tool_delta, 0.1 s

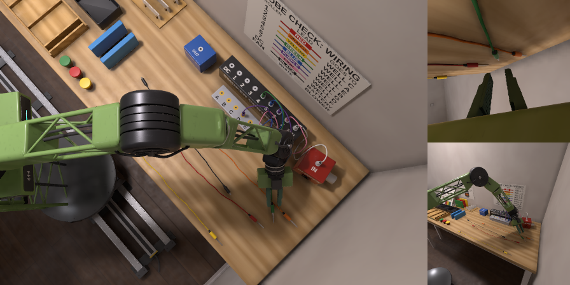R 175 1135 -29, 5 57 -82, 100 0 6, 26. Camera 1188, -3 99 17, 100 3 0

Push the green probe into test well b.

R506500519501500501496
